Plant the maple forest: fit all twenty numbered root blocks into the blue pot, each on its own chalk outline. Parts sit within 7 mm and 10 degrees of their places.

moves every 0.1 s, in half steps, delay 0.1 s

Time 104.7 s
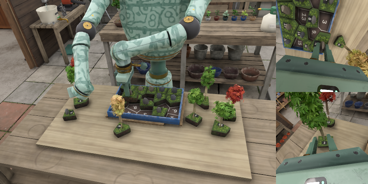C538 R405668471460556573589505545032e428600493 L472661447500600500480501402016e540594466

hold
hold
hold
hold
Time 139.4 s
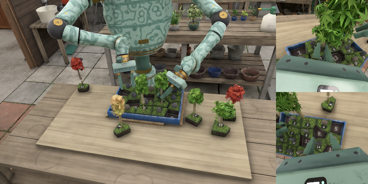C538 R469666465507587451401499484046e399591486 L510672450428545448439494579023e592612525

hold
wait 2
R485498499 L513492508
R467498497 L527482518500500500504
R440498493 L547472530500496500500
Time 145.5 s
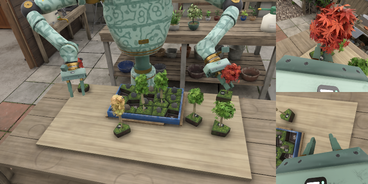C538 R408666456507587451401500485046e358579522 L583650436534548419409495459010e606598531

L423416527498526501500
L419422529500528500500
L416426532500528500500
L412430533500528500500
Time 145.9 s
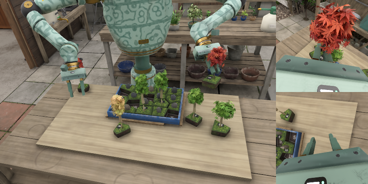C538 R408666456507587451401500485046e358579522 L567633442518548414403495477010e611591533

L408434533500528500500
L404440534500528500500
L400446535498528501500
L396454537498526501500e477486466
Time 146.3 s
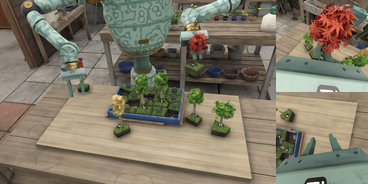C538 R408666456507587451401499485046e358579522 L547620449500548412400495497010e611586531

L394462535500526500500e470484457
L390472537500528500500
L389480535500528500500
L387492535500528500500
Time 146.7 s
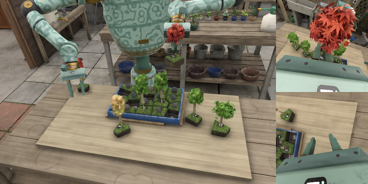C538 R408666456507587451401499485046e358579522 L525613456483547414401495516010e605584523

L387502535500528500500
L389514533500528500500
L391524528500528500500
L394538518500528500500
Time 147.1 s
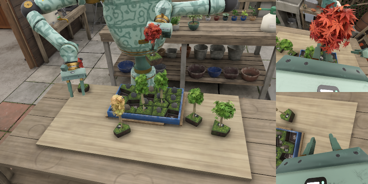C538 R408666456507587451401499485046e358579522 L501614462467548419407496535010e593586513

L398548506498528501500
L403558496500528500500
L409566488500528500500
L416572479501528502500
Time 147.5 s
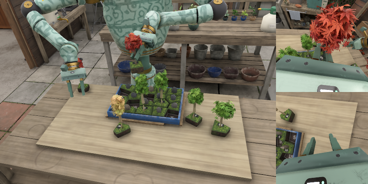C538 R408666456507587451401499485046e358579522 L480625463452548427415496553010e580592507

L423574474501528502500
L428576470500528500500
L431578467500526500500
L441572466500524500500
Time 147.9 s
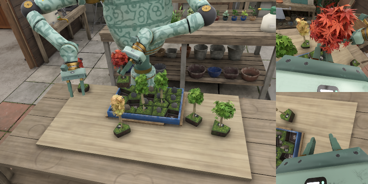C538 R408666456507587451401499485046e358579522 L463641457438547438427495569010e568597504

L453564470500522500500
L466548476499516498500
L479534482500510500500
L490516491500506500500
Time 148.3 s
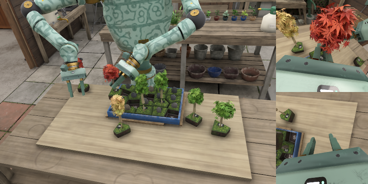C538 R408666456507587451401499485046e358579522 L453653451430547447437495578010e556600503

hold
hold
hold
L502500499
hold
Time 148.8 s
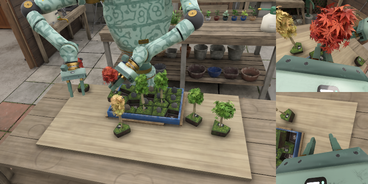C538 R408666456507587451401500485046e358579522 L453654450429547448439495579010e554601503

L499506498
L495518498501500502500
L494530496
L495538498501498502500
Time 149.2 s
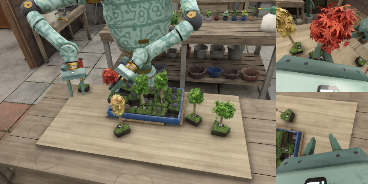C538 R408666456507587451401500485046e358579522 L452657449429547448439495579010e553602503

L497542499
L498544501
L500540500
L501536502
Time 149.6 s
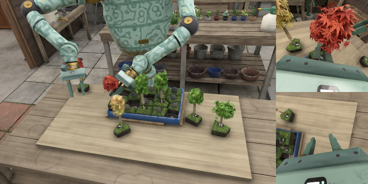C538 R408666456507587451401500485046e358579522 L452667449429547448438494578010e549609507

L500532500
L501528502
L501520502
L500512500
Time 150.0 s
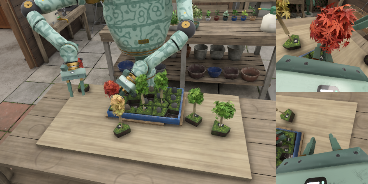C538 R408666456507587451401500485046e358579522 L452673449429547448438494578010e546615510

L500506500500502500520
hold
L500500500500500500500
hold
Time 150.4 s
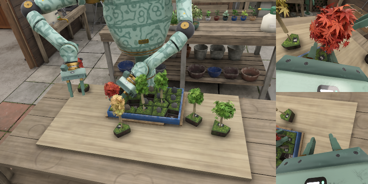C538 R408666456507587451401500485046e358579522 L452675449429547448439494579030e546616511

hold
hold
R509506488496492499500 L512492509
R520512474491480499488 L525486517
R537518455485466495500 L542480528
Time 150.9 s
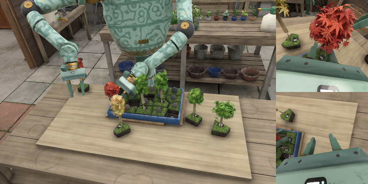C538 R408667455508586450401499483046e358579521 L452674449429547448439494579030e547616511

R552520442480456490500e524512460 L555476536
R564518439476450487500 L570476543
R572512441476446485500 L585480549
R579508447478444485500 L593486552
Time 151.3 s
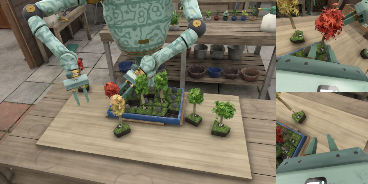C538 R418671444528578445410501456034e363582513 L463670456429547448438494579030e562614511

R583500447479444482500 L595490553501500502500
R582496450482446479500 L597494553
R578496456484450478500 L599496552
R573494461486452479500 L599498552
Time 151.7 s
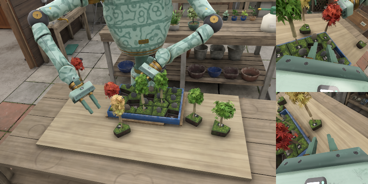C538 R435672433558565451435502424034e373586502 L483667467429547447438494578030e583613519

R568494465489456481500 L599498552
R559494469493462481500 L600498550
R549496476497470484500 L599498548503500501500
R538494480497482491500 L599498548
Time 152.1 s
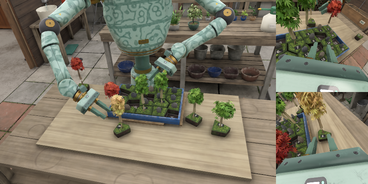C538 R449672425580552469463503407034e389593492 L504667478429547447438495578030e601610534

R530496483498492494500 L599498548
R516498490499498498500 L601498545
L602498543
L603496540
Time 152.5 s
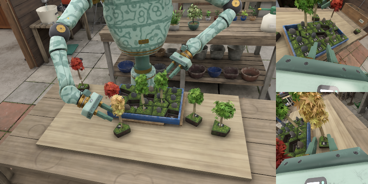C538 R455671422585548476471503404034e398598488 L524666488429547448438494578030e615604552

L602496538
R500498500 L604496536
L606496535e518460568
L605496533501500502500e515454550
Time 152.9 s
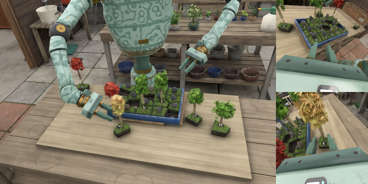C538 R455671421584548476471503404034e398598488 L546665496429548448438494579030e621598571

L605494529e513452538
L604496531e510454528
L604494531
L597494527
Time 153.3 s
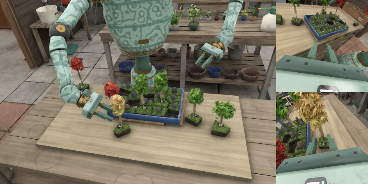C538 R455671421584548476471503404034e398598488 L568664503429547448439494579030e624588580

L583496526
L562498520
L541498513500498500500
L517500507
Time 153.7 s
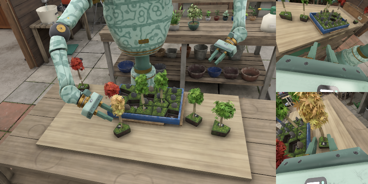C538 R455671421584548476471503404034e398598488 L586663508429547448439494579030e625581582

L506500504
hold
hold
R510504499
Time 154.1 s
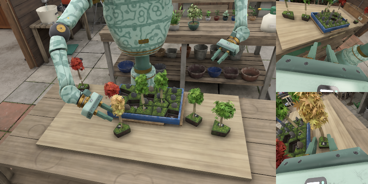C538 R455671421584548476471503404034e398598488 L588663509429547448438494578030e625581583

R521510495
R532514493
R533516492
R529516492
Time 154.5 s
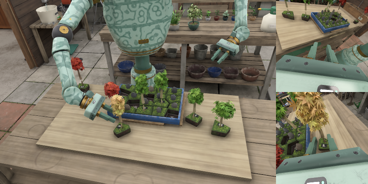C538 R458672421584548476471503404034e402600488 L588663509429547448438494578030e625581583

R525512493
R518510496
R512506498
hold
